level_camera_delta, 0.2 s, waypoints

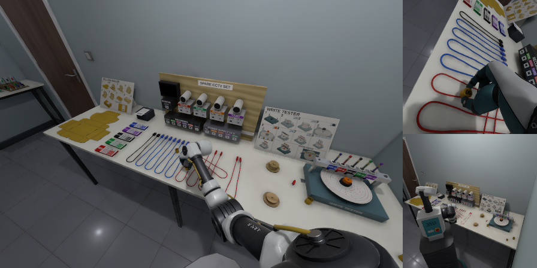R -85 675 546, 0 100 0, -81 0 58, 8, tips 15 30 124, 16 62 125, 7 44 67, -10 41 59, -21 40 53. Base. Camera 736, 0 62 78, 100 0 0

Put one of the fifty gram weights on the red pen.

R501441519500510500492t501511497i502490497m500500497r500501499l500501498 B500500500
